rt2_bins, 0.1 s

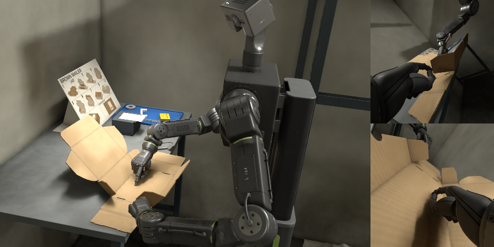R 414 -63 859, 1 17 -98, 38 91 16, 0, tips 28 65 79, 24 92 102, 4 34 54, -8 31 50, -19 32 45. L 344 212 895, 27 -50 -82, -42 71 -57, 0, tips 27 -66 79, 25 -95 101, 4 -33 54, -8 -31 50, -18 -32 46. Base. Camera 82 1271 1699, 12 -91 -39, -98 -16 7

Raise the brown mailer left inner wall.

0 128 128 128 128 128 128 255 128 128 128 128 128 128 128 128 128 128 128 128 128 128 128 121 139 116 123 123 137 255 128 128 128 128 128 128 128 128 128 128 128 128 128 128 128 128 128 128
